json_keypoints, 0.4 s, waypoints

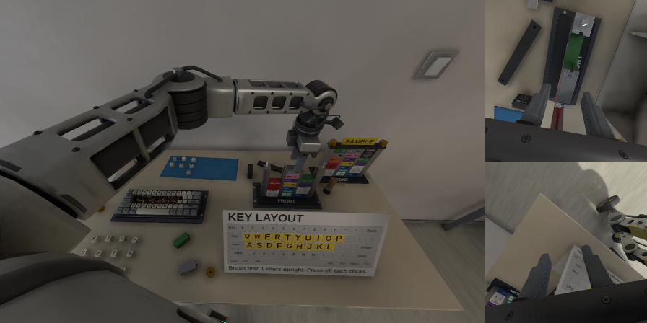R 300 -379 260, 0 0 -100, -94 35 0, 44. L 514 -15 190, 1 0 -100, -95 -30 -1, 44. Base. Head 19 45. Camera 117 27 555, 67 23 -71, 33 -94 0
{"right": {"points": [300.2, -378.7, 380.0, 330.2, -389.9, 260.0, 270.4, -367.7, 260.0]}, "left": {"points": [513.3, -15.7, 309.7, 483.7, -24.8, 189.4, 544.6, -5.8, 189.9]}, "base": [0.0, 0.0, 0.000], "head": [0.333, 0.786]}

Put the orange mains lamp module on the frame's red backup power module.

{"right": {"points": [300.1, -378.8, 380.0, 330.1, -389.9, 260.1, 270.3, -367.7, 260.0]}, "left": {"points": [513.3, -15.9, 358.8, 483.5, -25.0, 238.6, 544.4, -6.0, 239.0]}, "base": [-0.2, 0.0, 0.000]}
